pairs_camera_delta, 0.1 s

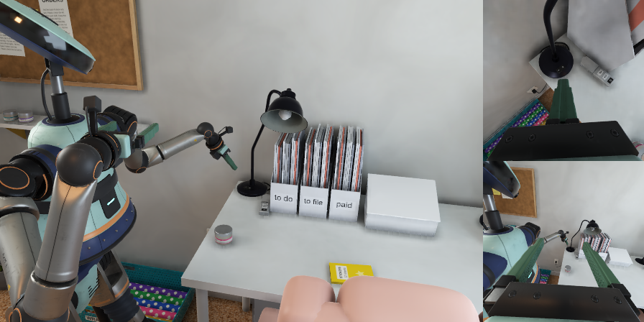R -226 -70 881, 13 -33 93, 99 6 -12, 80. L -32 25 1789, 48 62 62, 61 27 -74, 0. Camera 892, 0 -92 -40

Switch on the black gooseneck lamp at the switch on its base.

R: position x=+0 y=+0 z=+0 | L: position x=+14 y=+30 z=+40 rotation rx=-0.5 ry=-5.3 rz=+1.0
